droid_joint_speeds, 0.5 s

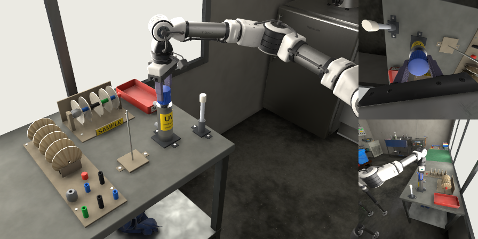R joints 24 97 -83 73 -84 99 -139, 834 133 977, -2 1 -100, -14 99 2, 45. Torso joints 615. Base. Camera 258 874 1572, 46 -66 -60, -82 -57 -1

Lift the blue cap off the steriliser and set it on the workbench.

[-0.01, 0.05, 0.03, -0.02, 0.03, 0.04, -0.01, 0.68, 0.000, 0.000, 0.000, 0.000]
